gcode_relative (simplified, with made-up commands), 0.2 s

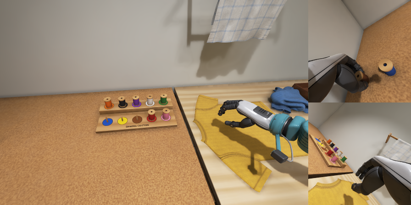R 545 -260 897, 49 33 -81, 67 46 59, 24, tips 15 27 124, 21 66 125, 4 66 125. L 382 806 829, 0 0 -100, -71 -70 0, 26, tips 15 -26 124, 21 -67 125, 4 -67 125. Base. Head 0 40. Camera 202 0 1259, 76 0 -64, 0 -100 0

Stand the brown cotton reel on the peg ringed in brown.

T2 G91 G1 X0.0 Y0.0 Z0.0 A0.0 B0.0 C0.0 S9.2
T2 M100 (thumb) 1.0 -9.0 -2.0
T2 M100 (index) -0.1 5.6 -1.1
T2 M100 (middle) 0.0 3.2 -0.2
